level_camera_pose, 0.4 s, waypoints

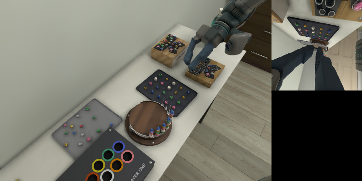R 194 458 481, -64 52 -57, 64 -6 -77, 10. Base. Camera 565, 0 78 63, 100 0 0
R549615370436552443564494423010 B500500500

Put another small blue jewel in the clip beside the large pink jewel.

R516615349450551430576487436010
